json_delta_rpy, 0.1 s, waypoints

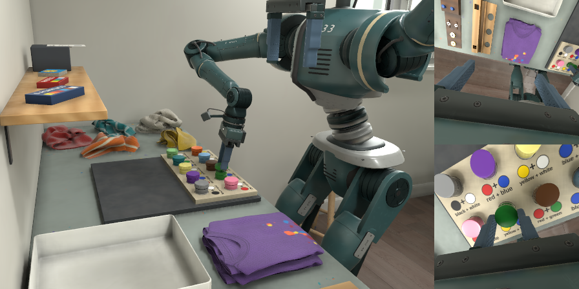R 299 -149 800, 20 -5 -98, -21 -98 0, 39. L 367 303 1161, 0 0 -100, 0 -100 0, 110. Base. Camera 739 903 1213, -35 -89 -30, -93 36 2

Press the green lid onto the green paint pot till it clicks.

{"right": {"position": {"x": 0.7, "y": 0.2, "z": -0.2}, "rotation": {"roll": 0.4, "pitch": 0.6, "yaw": 0.3}, "grip": 0.27}, "left": {"position": {"x": 0.1, "y": 0.0, "z": -0.8}}, "base": {"forward": -0.1, "left": 0.0, "turn_left": 0.0}}
